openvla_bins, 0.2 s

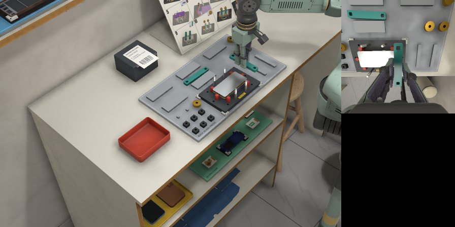R 253 -188 1685, 6 67 74, 70 -55 45, 19. Base. Camera 2080, -5 -68 -73

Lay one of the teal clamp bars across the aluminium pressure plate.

104 147 112 128 128 128 28 128 128 128
